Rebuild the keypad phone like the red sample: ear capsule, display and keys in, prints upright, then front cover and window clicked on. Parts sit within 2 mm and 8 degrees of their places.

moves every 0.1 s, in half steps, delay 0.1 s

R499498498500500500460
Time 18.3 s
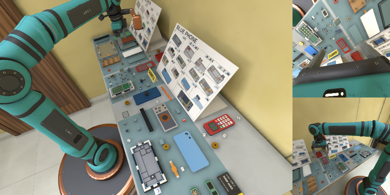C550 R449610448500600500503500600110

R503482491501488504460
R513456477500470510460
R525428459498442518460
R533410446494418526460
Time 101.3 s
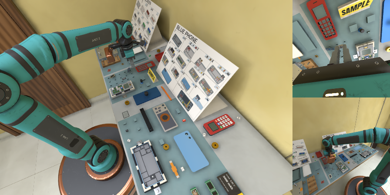C550 R455641428500600500527500404012

R409498371498488501500
R412502371498488501500
R417518378498490501500
R424534389500492500500
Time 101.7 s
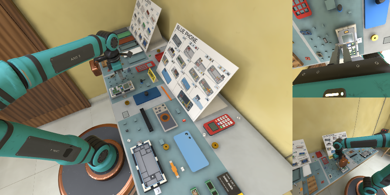C550 R440642405500600500534500406012

R446550421
R468554454
R486544483
R495526496498500501500
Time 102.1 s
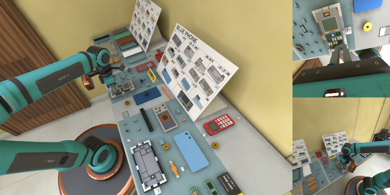C550 R431650392500600501537500407012

hold
hold
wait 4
R499500503
hold
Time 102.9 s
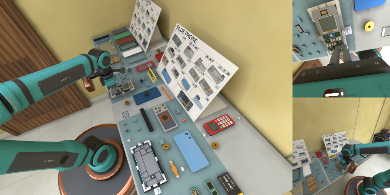C550 R431653392500600500537500407012

hold
hold
R498502501
R498504501500500500505
hold
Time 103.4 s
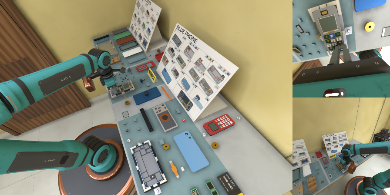C550 R431653392500600500537500407012

hold
hold
R502470506
R510444518
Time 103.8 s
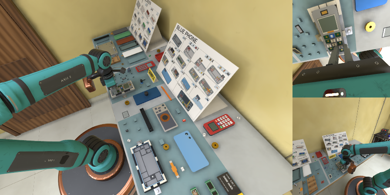C550 R431653392500600500537500407017

R530430555500496500500
R553442592500494500500
R570464624500492500500
R578484636500490500500
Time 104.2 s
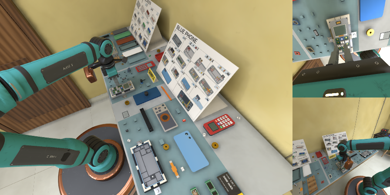C550 R438642405500600500539500408017

R579496637500488500500
R580500639500486500500
R579500637500486500500
R579498637502486499500
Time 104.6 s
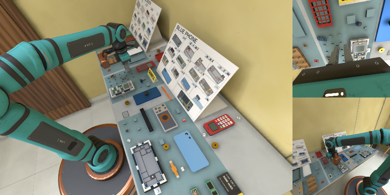C550 R453642430499600499547500412017

R578498636502486499500
R578498636502486499500
R579500637502486499500
R577506634502488499500
